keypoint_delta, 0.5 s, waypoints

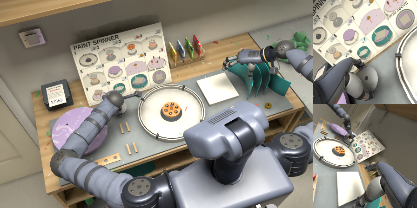R 319 1020 885, -23 97 8, -92 -25 31, 96, tips 15 -12 123, 24 105 124, 6 106 125, -10 40 66, -21 39 60. L -213 1167 811, 0 100 0, 33 0 -95, 71, tips 14 -3 125, 24 -89 125, 6 -89 125, -10 -41 57, -22 -41 52. Base. Camera 1199, -2 82 58, 100 3 0

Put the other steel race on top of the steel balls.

R500500500t500500500i500500500m500500500r500500500l500500500 L507442499495501515506501484t501482500i499510500m501509499r499499499l500500500 B500500500
